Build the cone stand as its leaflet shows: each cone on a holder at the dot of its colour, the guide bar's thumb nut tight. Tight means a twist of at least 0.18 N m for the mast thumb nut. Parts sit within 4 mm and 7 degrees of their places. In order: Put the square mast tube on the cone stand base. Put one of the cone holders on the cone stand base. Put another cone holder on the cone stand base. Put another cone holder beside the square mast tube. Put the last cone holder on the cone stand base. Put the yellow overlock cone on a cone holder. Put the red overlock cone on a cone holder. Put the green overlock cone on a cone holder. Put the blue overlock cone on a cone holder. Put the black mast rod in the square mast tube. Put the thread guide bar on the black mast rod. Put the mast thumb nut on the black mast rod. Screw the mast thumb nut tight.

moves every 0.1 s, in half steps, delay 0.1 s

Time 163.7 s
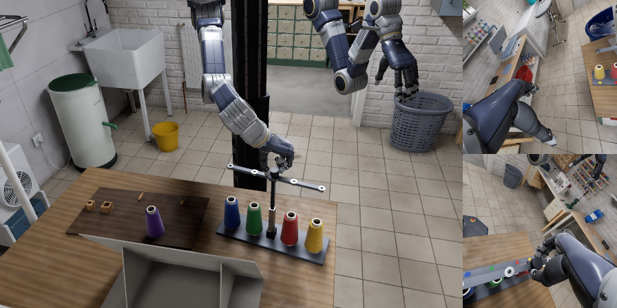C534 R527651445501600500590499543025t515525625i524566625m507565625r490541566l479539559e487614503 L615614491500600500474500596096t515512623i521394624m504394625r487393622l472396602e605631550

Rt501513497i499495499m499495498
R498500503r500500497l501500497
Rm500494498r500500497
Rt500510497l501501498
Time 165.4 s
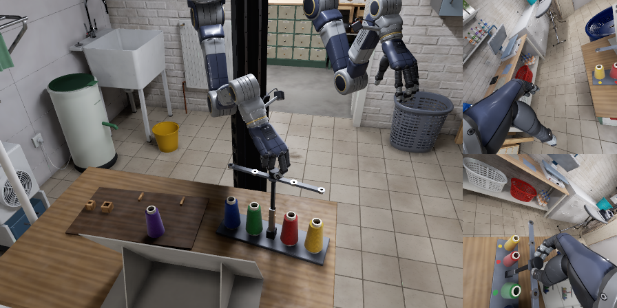C534 R527651445500600501549501413023t514528624i524565625m506565625r490542556l478541551e490639528 L615614491500600500473500596096t515512623i521394624m504394625r487393622l472396602e605631550

R499500502500608500500
R499502502502608501500
R499502502500608503500
R499500502500608503500
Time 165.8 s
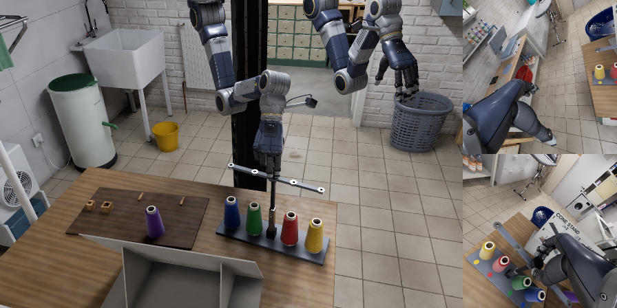C534 R527651445501600501472501404023t514528624i524565625m506565625r490542556l478541551e499638529 L615614491500600500473500596096t515512623i521394624m504394625r487393622l472396602e605631550

R498502503502608501500
R498502503500604500500t502509498i499496499m500496499
R498500506499566502500t501503500i500499500m500498500
R498500506502524501500t500499500i500501500m500501500
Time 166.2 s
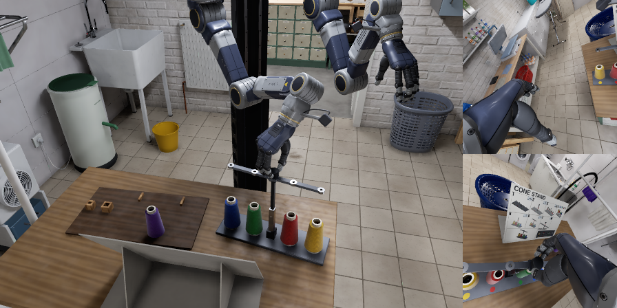C534 R527651445501600500412501453023t514528624i524565625m506565625r490542556l478541551e512626521 L615614491500600500473500596096t515512623i521394624m504394625r487393622l472396602e605631550

Rt500498500i500502500m500502500
R496502502501496498500t500497500i500503500m500503500
R497500500500460500500t500496500i500504500m500504500
R497498500500418500500t501496500i500505500m500504500r500498503l500499503
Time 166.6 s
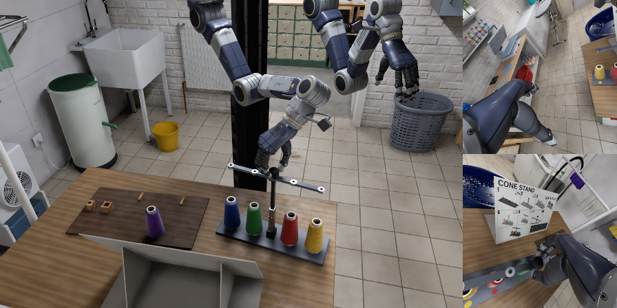C534 R527651445500600500408500462027t514525625i524567625m506568625r490542556l478541551e513624520 L615614491500600500474500596096t515512623i521394624m504394625r487393622l472396602e605631550

R498498503500398500500m500503500r500498506
R498498503500394500500r500500505l501497504
R499498502498394499500m500501500r500500503l501499504
R499498502498394499500r500500502l501499504
